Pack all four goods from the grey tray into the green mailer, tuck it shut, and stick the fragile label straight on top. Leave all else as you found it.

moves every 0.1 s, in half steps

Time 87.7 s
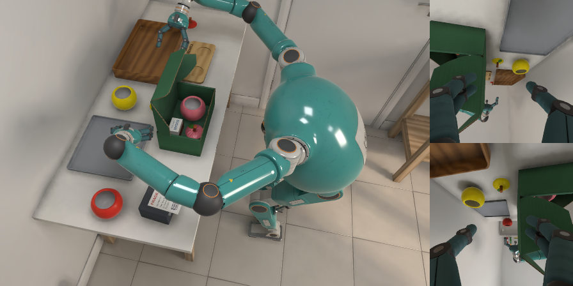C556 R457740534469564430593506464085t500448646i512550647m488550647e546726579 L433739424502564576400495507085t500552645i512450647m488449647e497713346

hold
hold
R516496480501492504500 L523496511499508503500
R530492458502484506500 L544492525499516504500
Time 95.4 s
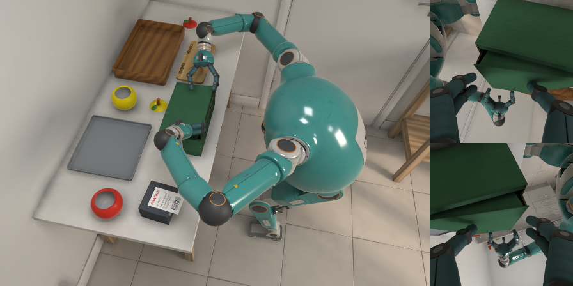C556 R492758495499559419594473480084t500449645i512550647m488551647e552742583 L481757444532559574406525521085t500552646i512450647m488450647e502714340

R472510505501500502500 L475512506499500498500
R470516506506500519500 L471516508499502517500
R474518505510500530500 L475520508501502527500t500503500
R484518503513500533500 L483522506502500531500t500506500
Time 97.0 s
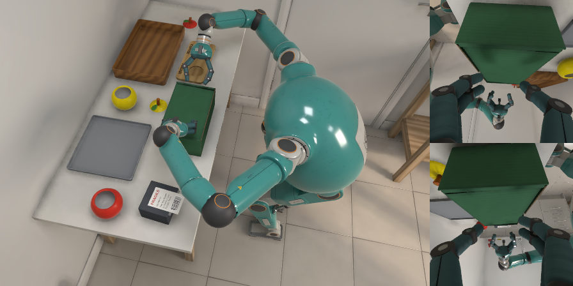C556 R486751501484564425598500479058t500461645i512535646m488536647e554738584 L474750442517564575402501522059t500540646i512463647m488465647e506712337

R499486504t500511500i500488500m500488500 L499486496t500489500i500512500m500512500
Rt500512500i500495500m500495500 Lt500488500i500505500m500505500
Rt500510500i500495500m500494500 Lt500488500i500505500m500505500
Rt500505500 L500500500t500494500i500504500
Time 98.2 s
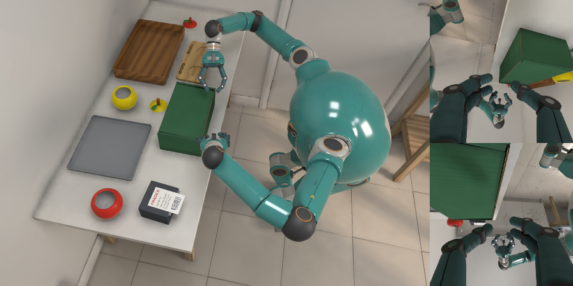C556 R505750483502564423600500503029t500476645i512522646m488522646e551737579 L506748421499564577400501498030t500524646i512477646m488477647e562711328

B474487534
B488494516
hold
hold
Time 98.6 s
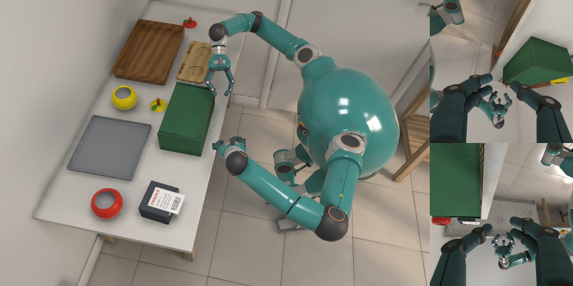C556 R510750480507564424600500509029t500476645i512522646m488522646e550737578 L516748418494564577400501492030t500524646i512477646m488477647e578711328

hold
hold
hold
hold
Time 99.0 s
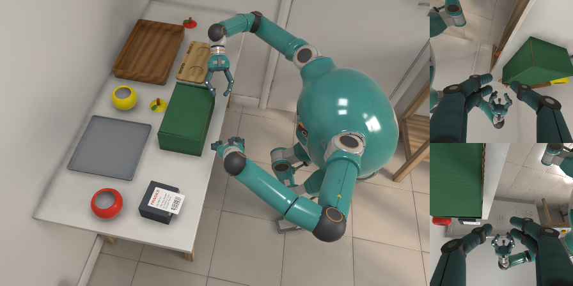C556 R510750479507564424600500509029t500476645i512522646m488522646e550737578 L515748418494564577400501492030t500524646i512477646m488477647e577711328

R492500503502502499500t500501500i500499500m500498500 L494502487504486492500
R486500509502504499500m500499500 L489504474506474485500
R480500511502504499500t500504499i500497499m500497499 L487506468506468481500
R475500513504506499500t500499500i500501500m500500501 L488504470508468480500
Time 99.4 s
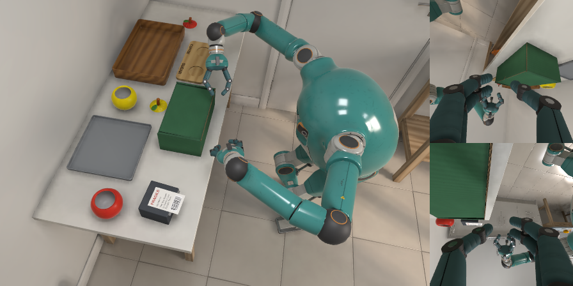C556 R507750481506565424600499507027t500477645i512521646m488521646e550737578 L513749413488562577403510477030t500524646i512477646m488477647e581712326

R471500514504508499500t500502500i500498500m500498500 L488506470510468480500
R470500517504508501500t500501501i500499501 L487506468511468482500
R468500519504508501500t500501500i500499500 L487506468511470482500
R468498517504508499500t500505499i500497499m500496499 L486504471513470481500
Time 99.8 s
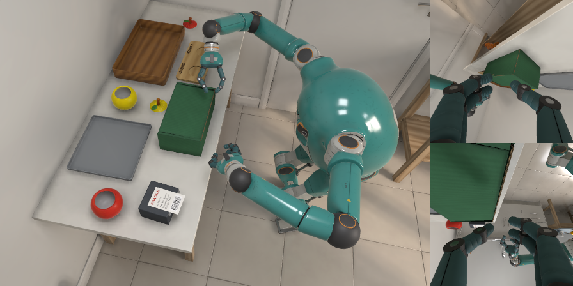C556 R501750485502567426600499501024t500479645i512520646m488520646e549736577 L510750407479559578414526457030t500524646i512477646m488477647e587712324

R466500518504508499500t500501500i500499500m500499500 L486504471513470481500
R468500517506508500500t500504499i500497499m500497499 L488506470513470481500
R468500517506508500500t500499501i500500501m500501501 L488508470513470481500
R468500517504510499500 L489508472514470480500
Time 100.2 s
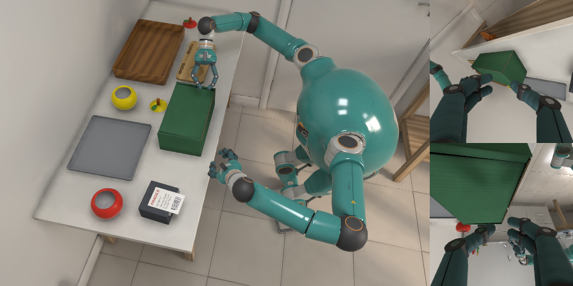C556 R494750489498570429600498495019t500482645i512518646m488518646e547736575 L507751400469555578431543442030t500524646i512477646m488477647e591713322

R466500518504510499500 L487506475514470480500
R468500517504508499500 L487506475514470480500
R468500517504508501500e494490494 L489506472515470482500
R466500518504508501500 L489506472515470482500
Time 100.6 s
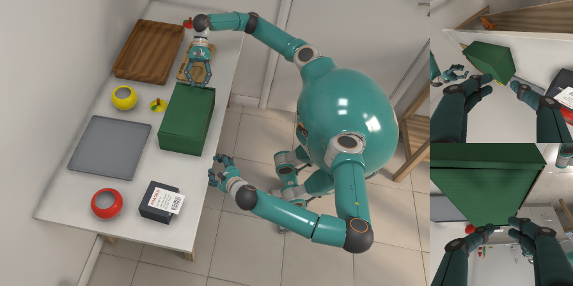C556 R486750492494572431599497489022t500480646i512519647m488519647e546735574 L504752395460551576452558435030t500524646i512477646m488477647e595713321

R467498520506508498500 L489506474517472482500
R468500517506508498500 L487508475517472482500
R468500517504508501500 L487508473518470483500
R470500517504508501500 L487508473518472483500
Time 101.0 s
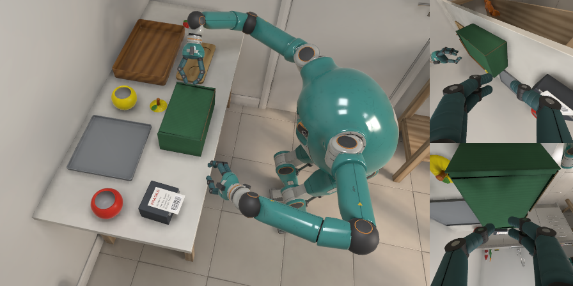C556 R479750497490574434598497483022t500480646i512519647m488519647e543734572 L501754389450548572475572435030t500524646i512477646m488477647e599713321

R473500515504508499500 L486510471520472483500
R479500511504506499500 L483510470520472483500
R482500508502506499500 L483512468520472483500
R485500507 L482512466522472484500
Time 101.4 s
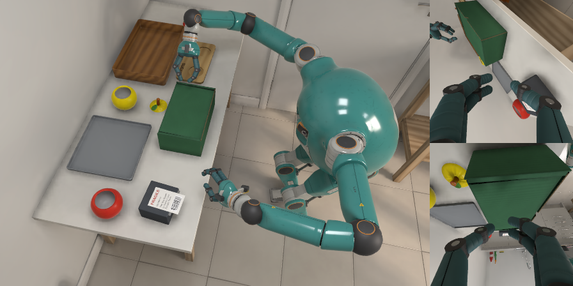C556 R475750499488576436598497479022t500480646i512519647m488519647e542733570 L498755383443545569495582442030t500524646i512477646m488477647e600714320

R489500506502502499500 L482512466522472484500
R491500505503502501500 L480512465522474484500
L478514461522474484500
R499500503500502500500 L476516460522474484500
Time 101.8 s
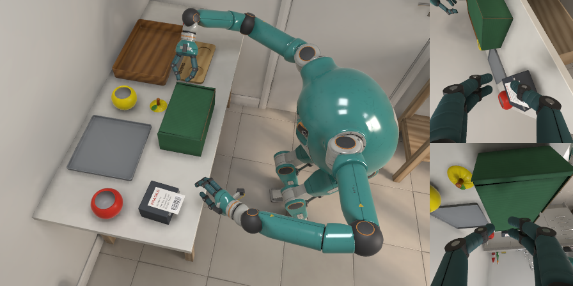C556 R472750500487576437597498477022t500480646i512519647m488519647e541733569 L493758374434541563518590460030t500524646i512477646m488477647e601715320

L476516460523474486500
R500500500 L476516460523474486500
L476516462523476486500
L478514465521478489500
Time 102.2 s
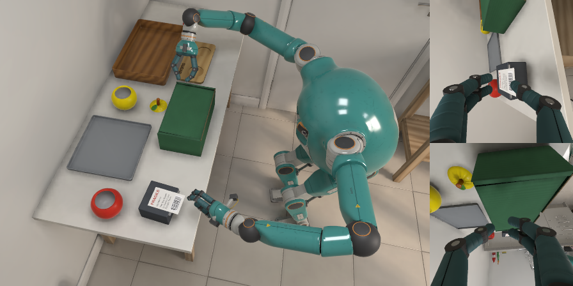C556 R472750501486576437597497476022t500480646i512519647m488519647e541733569 L488762365427538557534592481030t500524646i512477646m488477647e599716320

L486510477513486494500
hold
hold
hold
hold
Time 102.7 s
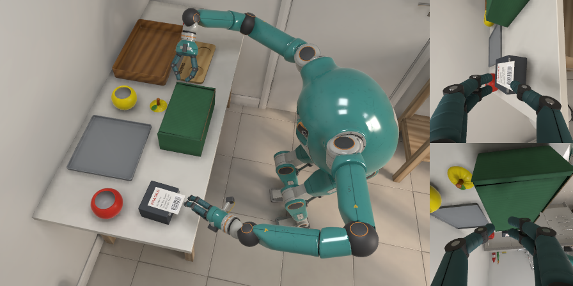C556 R472750501486576437597497476022t500480646i512519647m488519647e541733569 L486763362425537554537592489030t500524646i512477646m488477647e599716320

L494526502
L487552504
L479556511
L472544516e458514508
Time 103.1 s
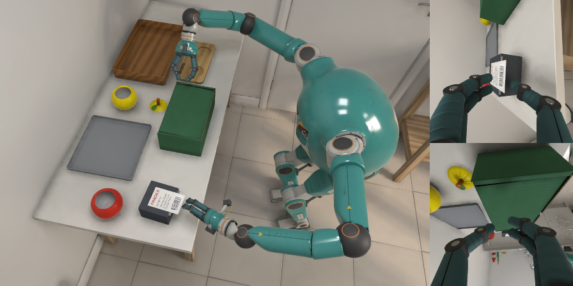C556 R472750501486576437597497476022t500480646i512519647m488519647e541733569 L484770363425537554537592488030t500524646i512477646m488477647e594719320

L467524520
L465506522
L471500520
L479500513
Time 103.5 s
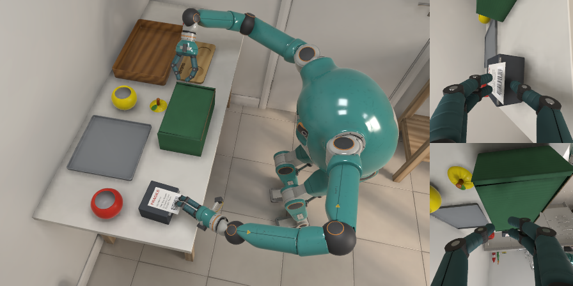C556 R472750501486577437597497476022t500480646i512519647m488519647e541733569 L476774368425537554537592489030t500524646i512477646m488477647e586721322

L488500508
hold
hold
hold
Lt500495500i500505500m500505500
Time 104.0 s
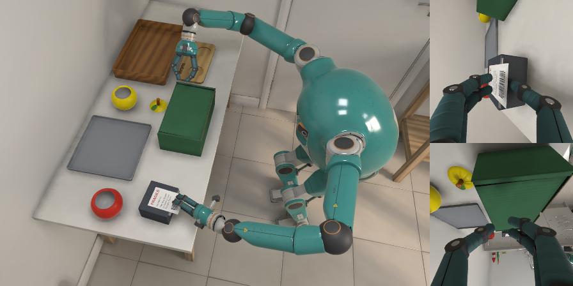C556 R472750501486576437597497476022t500480646i512519647m488519647e541734569 L474774369425537554537592488030t500524646i512477646m488477647e584721323

hold
Lt500495500i500505500m500505500
Lt500495500i500505500m500505500
Lt500495500i500505500m500505500
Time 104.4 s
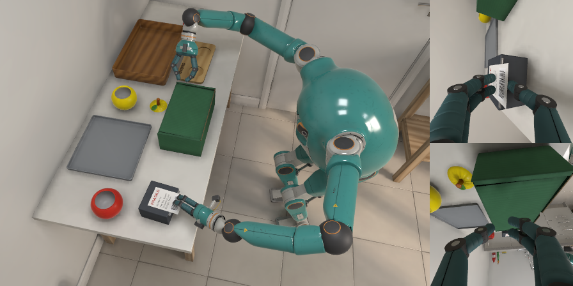C556 R472750501486576437597497476022t500480646i512519647m488519647e541734569 L475774369425537554537592489017t500518646i512483647m488483647e584721323

Lt500495500i500505500m500505500
Lt500495500i500505500m500505500
Lt500495500i500505500m500505500
Lt500495500i500505500m500505500
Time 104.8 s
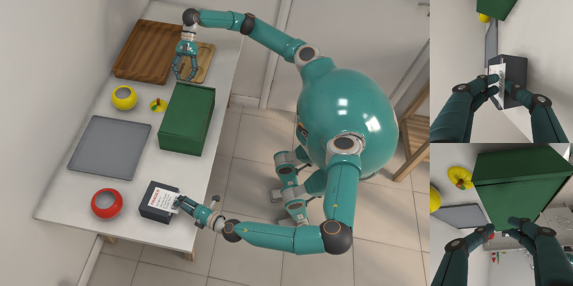C556 R472750501486576437597497476022t500480646i512519647m488519647e541734569 L475774369425537554537592489005t500512646i512489647m488489647e584721323

Lt500495500i500505500m500505500
Lt500495500i500505500m500505500
Lt500498500i500503500m500502500
Lt500497498i500502499m500503498
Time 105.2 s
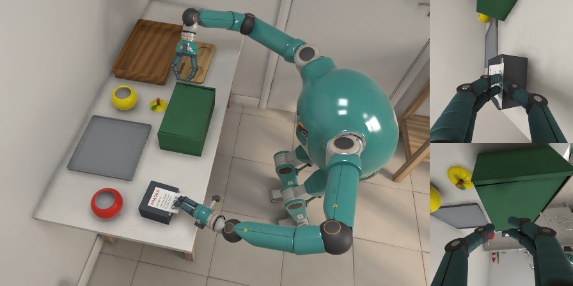C556 R472750501486576437597497476022t500480646i512519647m488519647e541734569 L475774369425537554537592489000t500508646i512493647m488492647e584721323

Lt500494497i500503498m500505497
Lt500492496i500505497m500507497
hold
L500494500i500505498
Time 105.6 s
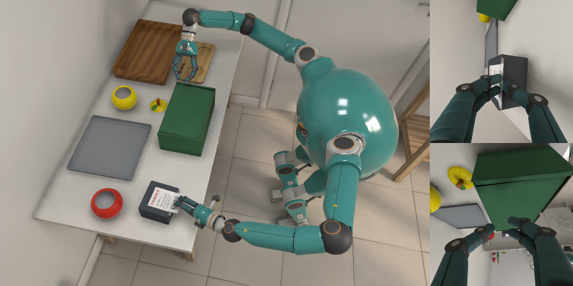C556 R472750501486576437597497476022t500480646i512519647m488519647e541734569 L474774369425537554537592489000t500507645i512493646m488492647e584721323

L500482500m500507497
L501464502
L502446506t500493497i500506498
L503432520500498500500
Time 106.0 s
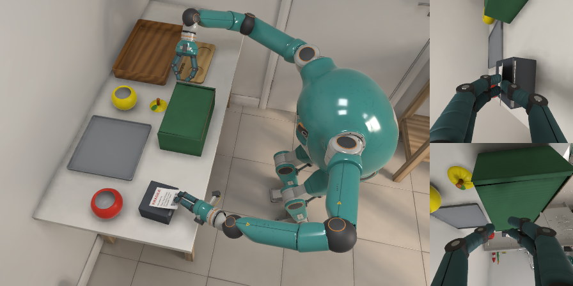C556 R472750501487576437597497476022t500480646i512519647m488519647e541734569 L475767370425537554537592489000t500507645i512493646m488493646e586717323

L504428543
L505426559500498500500
L506430568
L506434574
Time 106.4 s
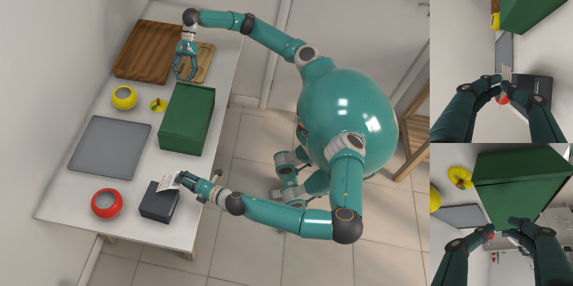C556 R472750501487576437597497476022t500480646i512519647m488519647e541734569 L476750383424537553538592489000t500507645i512493646m488493646e586708326

L505448585501498502500
L507464597499496503500
L510482604
L511492608500498500500
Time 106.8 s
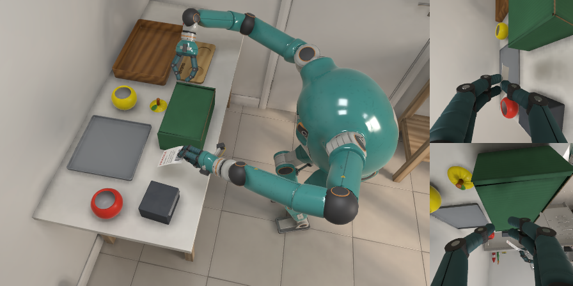C556 R472750501487577437597497476022t500480646i512519647m488519647e541734569 L477744401423537552537592490000t500507645i512493646m488493646e580695334

L510500611502498499500e445470548
L510500611501498502500e442484547
L510500611501498502500e438494548
L512500610500498500500e436504549
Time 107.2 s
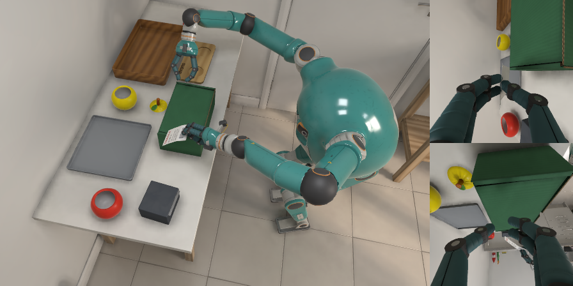C556 R472750501487577437597497476022t500480646i512519647m488519647e541733569 L480744428421536550537593491000t500507645i512494646m488493646e568690345

L512500610500498500500e433512552
L509502609500498500500e433516558
L509502602503498501500
L509502594501498502500
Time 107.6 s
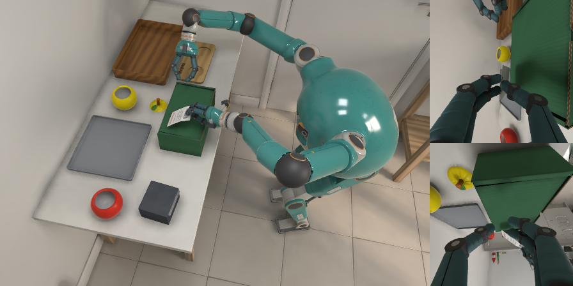C556 R472750501487577437597497476022t500480646i512519647m488519647e541734569 L482744451421536549537592492000t500507645i512494646m488493646e554692358

L509502588501498502500
L509506583e463494578
L507506570e472494568
L504502556500498500500e480496553
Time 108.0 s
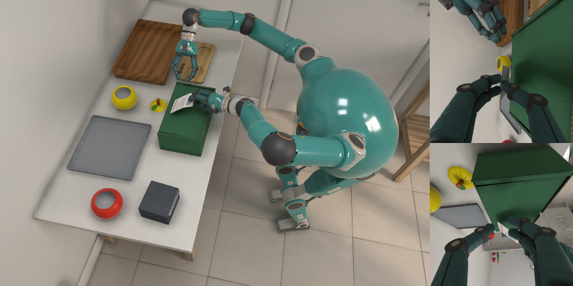C556 R472750501486577437597497476022t500480646i512519647m488519647e541733569 L484745467420536548537593492000t500507645i512494646m488493646e546691373

L503502533e487502536
L502502512e496500514
hold
hold
hold
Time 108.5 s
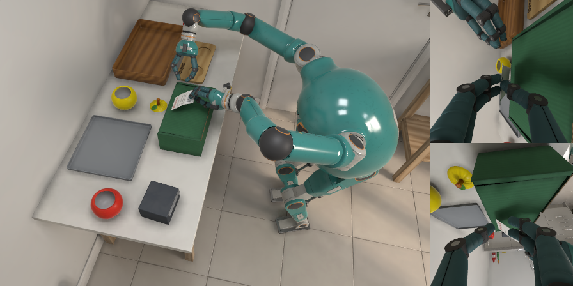C556 R472750501487576437597497476022t500480646i512519647m488519647e541733569 L484745470420536547537593492000t500507645i512494646m488493646e545691378

hold
hold
L497500499
hold
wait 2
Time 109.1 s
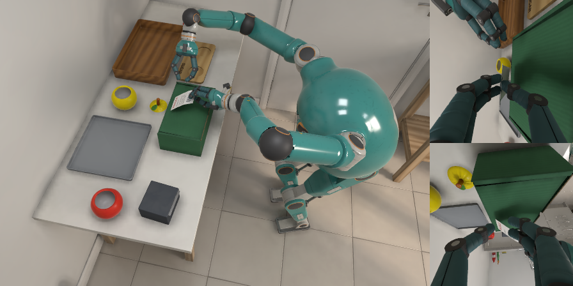C556 R472750501486576437597497476022t500480646i512519647m488519647e541733569 L484745470420536547537593492000t500507645i512494646m488493646e545691378

L495510497503502497500
R497502497 L490520495506502492500
R490508478 L496524493502500487500
R483512455e478502474 L505524496498500482500
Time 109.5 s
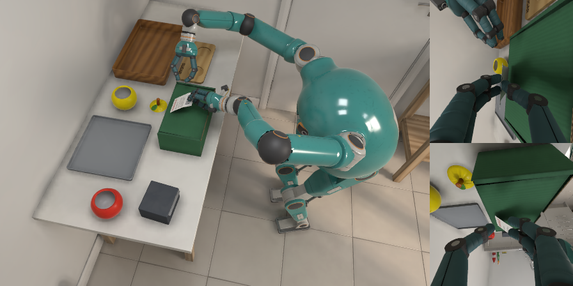C556 R471750499486577437597497476022t500480646i512519647m488519647e540734568 L483749469422540549542590494000t500507645i512494646m488493646e544693376

R478516442e471502463 L509526497495500480500
R477520438 L509526497494500477500
R475522439 L505528496492500471500
R477520444 L499522498492500469500e508478518
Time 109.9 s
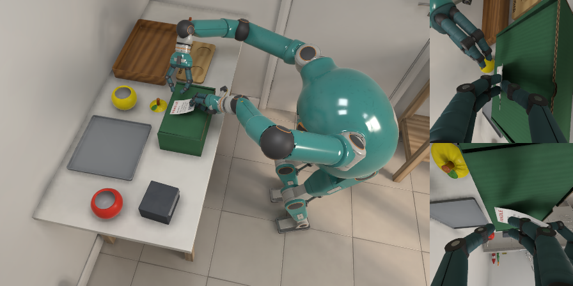C556 R466754486487577437597497476022t500480646i512519647m488519647e533735560 L484755469431554547557581490000t500507645i512494646m488493646e546689379

R484524459 L498514501494500477500i500507497m500505498e503490514
R492528477 L500508500497500484500e500496506
R497526491500500500500 L500506500498500488500e499500503
R499524496 L500506500499500490500
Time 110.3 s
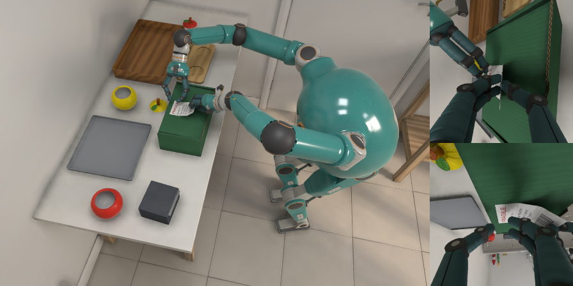C556 R464760480487577437597497476022t500480646i512519647m488519647e531738555 L484757469439565546568572488000t500507645i512494646m488493646e546688381

R500522500
R500516500
R500508500 L500500500
hold
